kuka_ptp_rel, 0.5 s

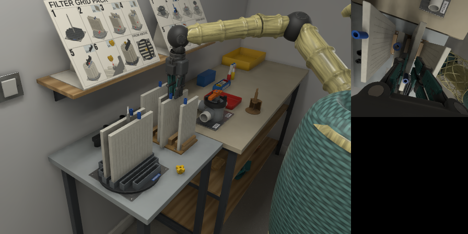R joints 117 25 72 96 -66 -83 -41, 734 12 245, 0 0 -100, -96 -29 0, 20. Torso joints 620. Camera -89 699 734, 66 -56 -49, -62 -78 6

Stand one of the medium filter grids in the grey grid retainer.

PTP_REL {A1 -1.18, A2 0.05, A3 -0.28, A4 0.50, A5 -1.12, A6 0.88, A7 0.45}
